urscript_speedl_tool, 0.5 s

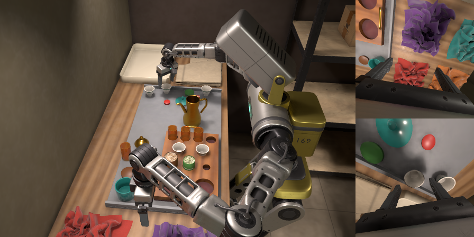R -67 977 1469, -9 99 11, -78 0 -63, 74. L -89 811 554, 0 100 0, -10 0 -99, 110. Base. Camera 1063, 0 65 76, 100 0 0

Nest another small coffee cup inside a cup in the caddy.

speedl(in_tool([0.003, 0.001, 0.021, 0.00, 0.00, 0.00]), a=5) # right
rq_move(85) # right
speedl(in_tool([0.000, 0.000, 0.000, 0.00, 0.00, 0.00]), a=5) # left
rq_move(0) # left
set_base([0.000, 0.000, 0.000])
